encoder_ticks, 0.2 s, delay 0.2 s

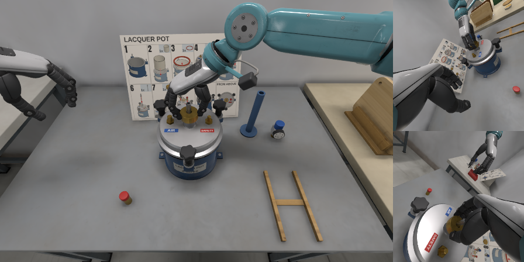R joints 110 23 -96 92 112 -53 -24, 496 18 967, 0 0 -100, 6 100 0, 36, tips 9 21 124, 23 70 125, 5 74 125. L joints 103 79 -71 120 102 -70 -1, 448 287 1033, 0 0 -100, -71 70 0, 42, tips 15 -18 125, 21 -75 125, 4 -75 125. Torso joints 230. Base. Head 0 50. Camera 176 -1 1279, 64 0 -77, 0 -100 0
3300,2314,961,3093,3322,1444,1778,36,9,21,124,23,70,125,5,74,125,3219,2949,1237,3418,3210,1249,2032,42,15,-18,125,21,-75,125,4,-75,125,230,0,0,2048,2047,2617

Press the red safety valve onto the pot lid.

3292,2310,971,3080,3331,1430,1750,21,23,61,109,20,47,117,4,59,120,3219,2948,1237,3416,3210,1249,2031,42,15,-18,125,22,-76,125,3,-75,125,230,0,0,2048,2047,2616
